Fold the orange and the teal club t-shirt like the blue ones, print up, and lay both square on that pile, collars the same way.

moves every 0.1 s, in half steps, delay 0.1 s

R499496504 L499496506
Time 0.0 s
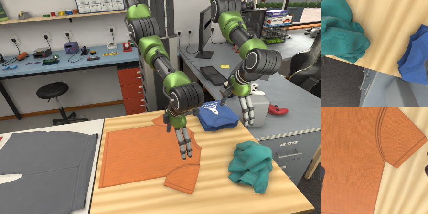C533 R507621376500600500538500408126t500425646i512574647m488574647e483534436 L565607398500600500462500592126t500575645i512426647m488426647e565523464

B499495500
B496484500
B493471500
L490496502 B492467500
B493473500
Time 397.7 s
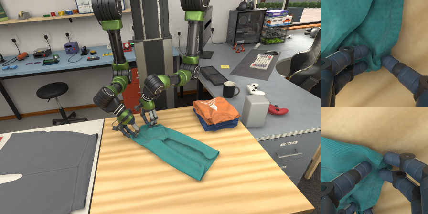C533 R455652425514599508409510541010t500488645i512520646m488511647e436610513 L475652445501598480428515568015t500517646i512486647m488485647e537609513

Rt500505500i500496500m500494500 Lt500494500i500506500m500506500
Rt500505500i500496501m500494500 Li500506500m500506500
Rt500505500m500494500 Lt500494500i500506500m500506500
Rt500506499i500496500m500493499 Lt500494499i500507499m500507499
Rt500506499i500495500 L500502502t500493499i500507499m500507499
Rt500502499i500495500m500496498 Lt500498499i500508499m500503499
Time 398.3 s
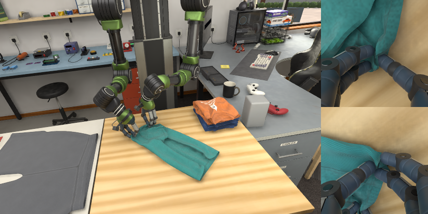C533 R455652425515599508409510541000t500493647i512515647m488506648e436610513 L475652445502598479428515568004t500512647i512492648m488490648e537609513

Lt500494498i500505498m500506498
Ri500495500 Lt500488494i500510495m500511495
Ri500495500 Lt500482492i500514493m500514494
Ri500495500 Lt500481491i500515493m500515493
Ri500494500
hold
Ri500494500
R506500499i500493499m500497499 L504498499
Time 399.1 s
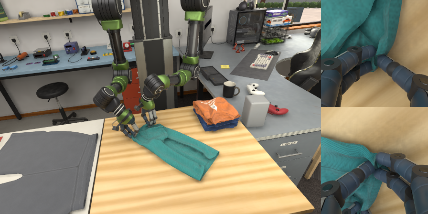C533 R455652425515599508409510541000t500492647i512510647m488505648e436610513 L475652445502598479428515568001t500511646i512493648m488492647e537609513

R511494493i500493499 L509492496499496502500
R518486490i500493499 L516484490497494505500
R521478485500500500500t500506497i500495498m500495498 L520478487496492507500
R523472484t500512495i500491496m500491496 L521474485496492507500
R523470484500500502500t500517491i500487493m500487493 L523472484496492507500
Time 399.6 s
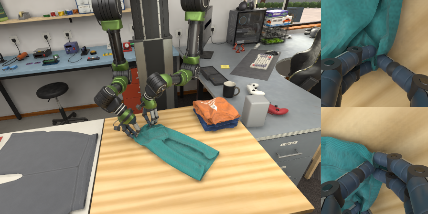C533 R458650423515599509409510541000t500492646i512507648m488504647e436610511 L477649443500598478426514565001t500510646i512493648m488492647e538610514

R525468482t500518491i500486493m500487494 L525470484494492508500
R527466482500502502500m500488494 L527468483494490508500
R528464479 L527466482494490508500
R530462479 L528464481492490508500
R530460477500502500500 L528464479492490508500
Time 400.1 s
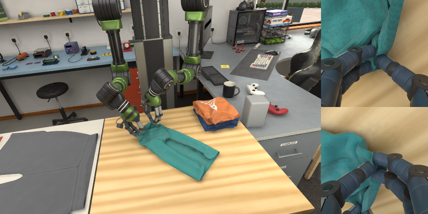C533 R463643419514599509410509542000t500494646i512507647m488502646e436610506 L482643439496597474421513560001t500510646i512493648m488492647e540610515

R531460476 L530462479490490511500
R531458476500502502500 L532460478490490511500
R533458476 L532458478488490511500
R528462481499502502500 L527464482490492509500
R518476488 L518476488
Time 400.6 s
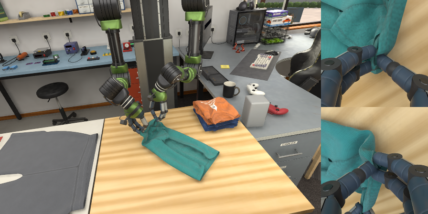C533 R469635414513599509410508543000t500494646i512507647m488502646e436610498 L488635434491594467416510553000t500510646i512493648m488492647e542610517

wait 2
R500498502
hold
R502496501 L500498502
R506486499 L504486499496498501500
R511470493 L509474496495494503500
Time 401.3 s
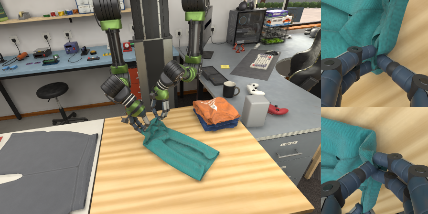C533 R471633412513599508410508544000t500494646i512507647m488502646e437610495 L490633433490593465415510552000t500510646i512493648m488492647e542610517

R518456488499502502500 L515460492491492506500
R523446484 L520452489490492509500
R528442481497502503500 L525446484488492509500
R530438479 L528442481488490509500
R533436476498502500500 L530440479487490507500
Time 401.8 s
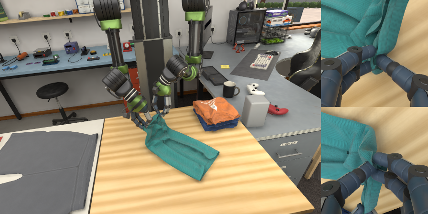C533 R474625410512599507411507544000t500494646i512507647m488502646e438609490 L493626431488591459412510547000t500510646i512493648m488492647e543610518

R535436473498502500500 L533438476487490507500
R538438471499504502500 L535438473487490505500
R540442470 L539440473487490505500
R540444470498502500500 L539444473489490505500
R538448471498502500500 L539446473491492504500
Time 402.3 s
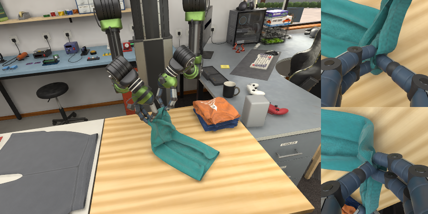C533 R482612404510599506411507546000t500494646i512507647m488502646e442606478 L499613425487586451409509540000t500510646i512493648m488492647e543610516

R536454471 L537452473493492504500
R533462476498502500500 L533458474493494504500
R523474484 L523472482
hold
hold
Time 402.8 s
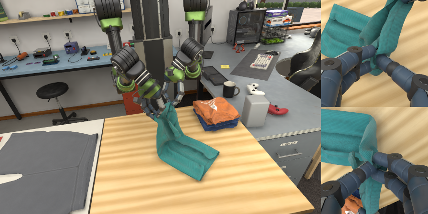C533 R489604398510599505412507547000t500494646i512507647m488502646e447602469 L507604419487583445407508535000t500510646i512493648m488492647e542609511

hold
hold
hold
hold
hold
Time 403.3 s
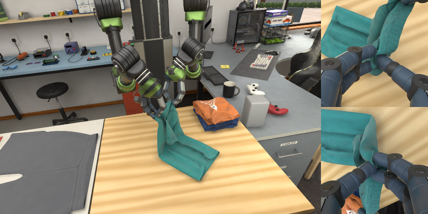C533 R489603398510599505412507547000t500494646i512507647m488502646e447602469 L507603419487583445407508535000t500510646i512493648m488492647e542609510

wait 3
R502500500 L502500501
R513502495 L513502495500498500500
R526506488 L526506488502498500500
R537510481500500502500 L539510481504498499500
R546514475502500501500 L546514477506500501500
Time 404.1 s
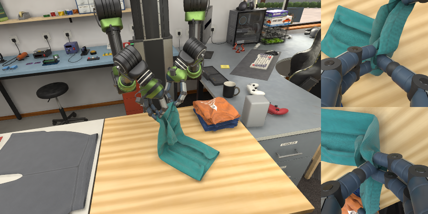C533 R492604396510599505412507547000t500494646i512507647m488502646e448601468 L509604418487583445406508534000t500510646i512493648m488492647e543609510

R551518472 L549518472506500501500
R555522471502500501500 L552522469506500501500
R554526469502500501500 L552524469508498500500
R554528467503500503500 L554528467509498502500
R553532465 L553532465509500502500
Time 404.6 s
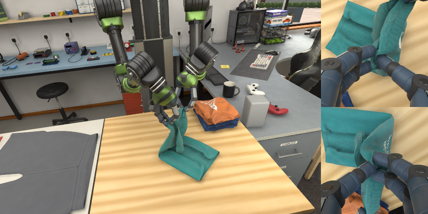C533 R502608390509599507412504547000t500494646i512507647m488502646e453598464 L520609412487586450406506534000t500510646i512493648m488492647e544609506

R553538463503498503500 L553538465509500502500
R553544463 L550542466511500504500
R551548464503498503500 L547544464511500504500
R547550464503500503500 L543548465511500504500
R543552463503500503500 L541548466511500504500
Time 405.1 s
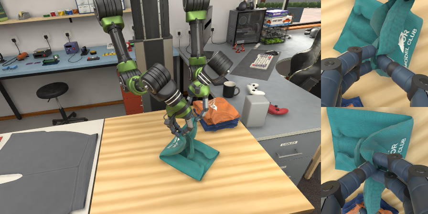C533 R513617382506599510411501546000t500494646i512507647m488502646e458594458 L530617404485589456406501535000t500510646i512493648m488492647e547607499

R537552465503500503500 L537550467511500504500
R535550463503500503500 L533548466511500504500
R529548465503500503500 L529550465509500504500
R525546465503500503500 L527548465507502504500
R521544468503500503500 L523546468507502504500i500514493
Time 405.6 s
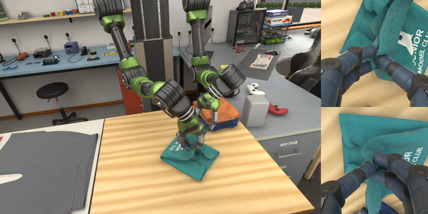C533 R521628374503599513411497546000t500494646i512507647m488502646e464588452 L537627397482591463406495535000t500510646i512494648m488492647e550605493

R520540471503500503500 L522542470507502504500
R515536474 L516538474505500505500
R512530479502500501500 L513532478505500503500
R507520486 L507520486
hold
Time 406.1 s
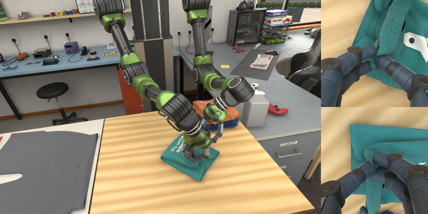C533 R524636369500599515411493546000t500494646i512507647m488502646e467581446 L542636391478592468407490535000t500510646i512494647m488492647e552603486

L500502500
hold
hold
hold
R500506500 L502506500
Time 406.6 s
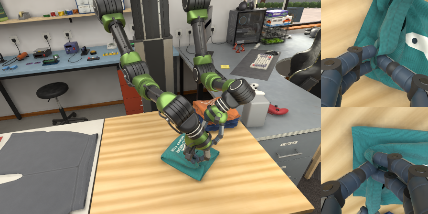C533 R525637368500599515411493546000t500494646i512507647m488502646e468579444 L542637390478592468407490535000t500510646i512494647m488492647e553602485

R502514500500500498500 L504514499502500500500
R505522497 L507522496504500499500
R505526497497500497500 L507526496
R507524494497500497500 L509526496504500499500
R505524497497500497500 L508524498504500499500
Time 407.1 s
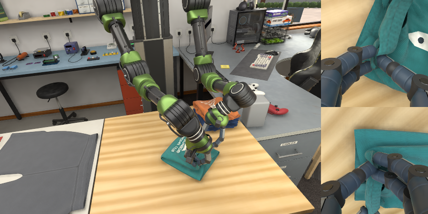C533 R526641367502599515411495546000t500494646i512507647m488502646e469578444 L543641390479593470407490535000t500510646i512494647m488492647e553602484

L506514499
R500508500
hold
hold
hold
hold
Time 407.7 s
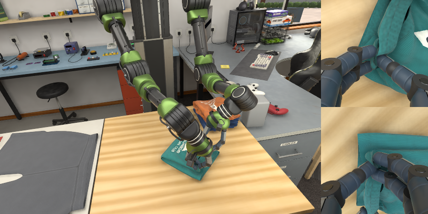C533 R526643366503599514411496546000t500494646i512507647m488502646e469578443 L544643389479593471407490535000t500510646i512494647m488492647e554601483

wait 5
R499498502500500498500 L499500502500500498500
R500500502497500497500t500513493i500490495m500492496 L498502500499498496500t500486493i500510495m500511495
R500502500497500495500t500501497i500500497m500503498 L500502500499498494500t500497497i500500498m500501498
R502502500497502495500t500490499i500509499m500513500 L502502500499498494500t500507499i500491499m500492499
R503502497497502495500t500487500i500511499m500515500 L505502497499498494500t500509500i500489499m500490500
R507502494496502493500t500487501i500511500m500514501 L507502496498496492500t500510501i500488500m500489500
R510504491494502493500t500493501i500505501m500507501 L512502491498496490500t500505500i500494500m500494500
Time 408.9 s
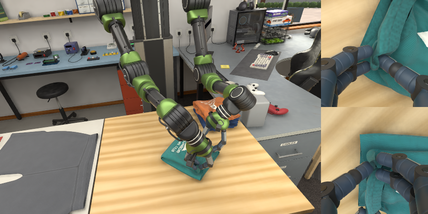C533 R527644366506599512411499546009t500487645i512513646m488511646e468579444 L545644389482594471406493534010t500515645i512488646m488487646e553601484

R516504488494502493500t500498501 L518502490498494490500t500502500m500498500
R519502485494504493500 L524502486498494490500
R523500484494504493500t500501500 L525502486
R523498482492504494500 L527498485501496496500
R525492482493504496500 L527494485501494498500t500499500
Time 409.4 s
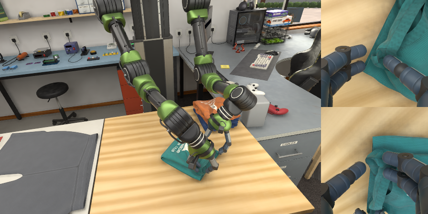C533 R531645363511599509412505548021t500480646i512518647m488518647e469577443 L549645386489594469405499531021t500520645i512482646m488481646e553601483

R520486481493504496500 L526488488500494498500
R517482484493504496500 L525482492500492498500
R507478486 L520478499500492500500
R501470487493500497500 L517472504500490500500
R493464489495500497500 L514466509498488500500
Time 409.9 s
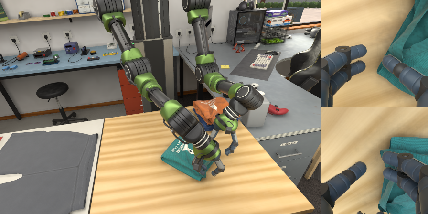C533 R535643359514599504414510550020t500481646i512518647m488518647e471574441 L554643384491595469404500527020t500519645i512482646m488481646e555599480

R488460491495498497500 L513462511498486500500
R482456492495498497500 L510456516498484500500
R476452493496496499500 L506452517498484500500
R472450494 L505450521498484500500
R470450495496496501500 L503452522498484500500
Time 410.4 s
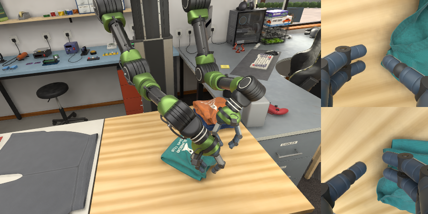C533 R533635356515599501414513548020t500481646i512518647m488518647e469576441 L557635386494594467401500517020t500519645i512482646m488481646e556601483

R477462497 L502464518
hold
hold
hold
hold
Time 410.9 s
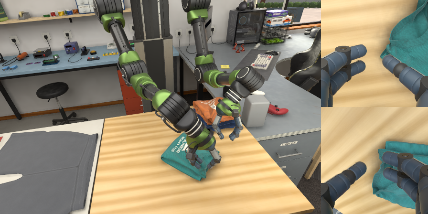C533 R529629355515599499413514547020t500481646i512518647m488518647e467578442 L558629388496594466401500510020t500519645i512482646m488481646e555602485

R486494503500498498500t500492500i500507500m500508500 L499496504502496500500t500509500i500491500m500491500
R471490507498496499500 L500492508502490500500t500518500i500483500m500483500
R453486509498492499500 L503490512504486499500t500525500i500476500m500476500
R439482512496490501500 L504488516506482499500t500525500i500475500m500475500
R429478514496488501500m500501500 L506486517508480498500
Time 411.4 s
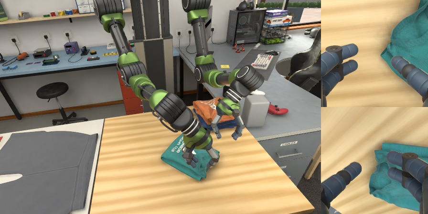C533 R526628356516599499412514545034t500474646i512524647m488525647e465580443 L558628389498594467400500506050t500534646i512467647m488467647e555602486

R422478518494488499500 L506484519508476500500
R415480522494486499500 L506482519510472500500
R408482528494484499500 L507484521511470502500
R405484532494482499500 L505484521511468502500
R401488535494482499500 L503484524511466502500
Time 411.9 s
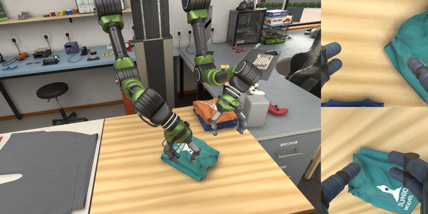C533 R510624359516599496408516536036t500473646i512525647m488526647e456587448 L560625393503596473401500489084t500551645i512450647m488450647e554603488

R402492539494482499500 L501484522511466502500
R403496543496480499500 L501486522511464504500
R405500549496480499500 L499488521511464504500
R405502553496480499500 L499490521511464504500
R410504556496482499500 L496492519511464504500
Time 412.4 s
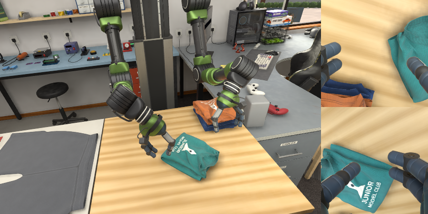C533 R490622367518598494404519523036t500473646i512525647m488526647e446595456 L561623397506598482406500465084t500551645i512450647m488450647e553604490

R415506557496482499500 L494492520509464504500
R423508557496482499500 L494494518507466504500
R429510556496482499500 L493494516507468504500
R437510554498484499500 L493496514507472504500
R443510548498486500500 L494496512505476505500
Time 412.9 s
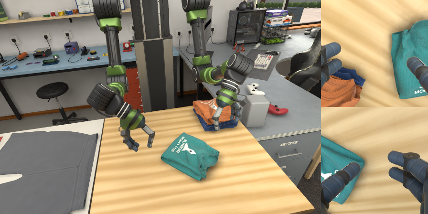C533 R473624378520598492403520509036t500473646i512525647m488526647e439601465 L560622401507599490418500443084t500551645i512450647m488450647e552605492

R454510541498490500500 L494498510505480505500
R465510535498492500500 L496498509503482503500
R479506523
hold
R495498505500498500500 L499498502
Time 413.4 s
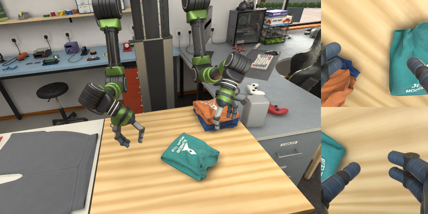C533 R464626386521598492402521502036t500473646i512525647m488526647e435604472 L559621403505600495427500432084t500551645i512450647m488450647e552605493

R499498502
hold
hold
L492498500502500501500t500502500i500498500m500498500
L483498496502498501500
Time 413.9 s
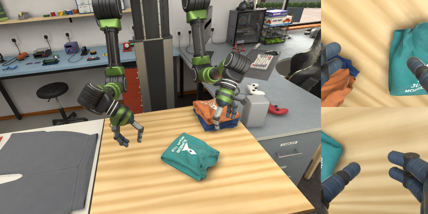C533 R463626386521598492402521501036t500473646i512525647m488526647e435604472 L558621403505600495427500431084t500551645i512450647m488450647e551605493

L472500492502496501500
L465500490502496501500
L458502487503494503500
L451504485503494503500
L447508484503492503500
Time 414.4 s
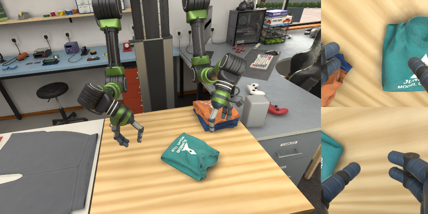C533 R463626386521598492402521501036t500473646i512525647m488526647e435604472 L552622401504600497429500429087t500553645i512448647m488448647e550605491

L443510483503494503500
L440512481503492503500
L440514481503492503500
L440516479501492504500
L440518481501492504500
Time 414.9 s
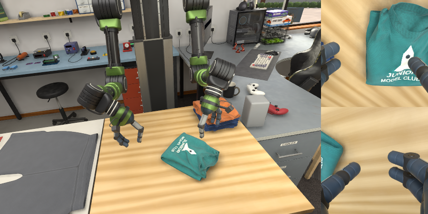C533 R463626386521598492402521501036t500473646i512525647m488526647e435604472 L540624396502600500433501426087t500553645i512448647m488448647e547604489

L440522479500492502500
L438524481500492502500
L438532480500492500500
L440540479498492500500
L446548480498492500500
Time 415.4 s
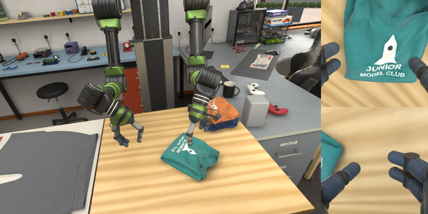C533 R463626386521598492402521501036t500473646i512525647m488526647e435604472 L528629392500600501438501422087t500553645i512448647m488448647e543603487

L455552484
L471554490498496500500
L485556497
L496556501
L499556502
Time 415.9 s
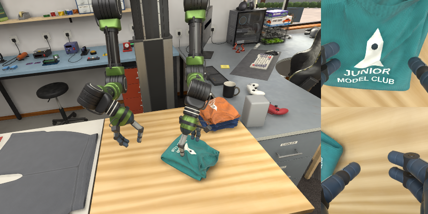C533 R463626386521598492402521501036t500473646i512525647m488526647e435604472 L520640389500600500440500420087t500553645i512448647m488448647e541603487

L500550502
L500542502
L500526502
hold
hold
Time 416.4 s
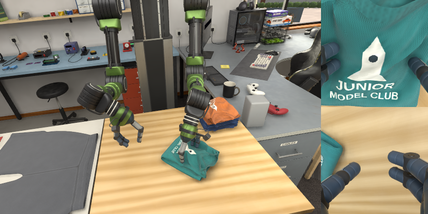C533 R463626386521598492402521501036t500473646i512525647m488526647e435604472 L520649389500600500440500420087t500553645i512448647m488448647e541604489

hold
hold
L500502502
L500504502
hold
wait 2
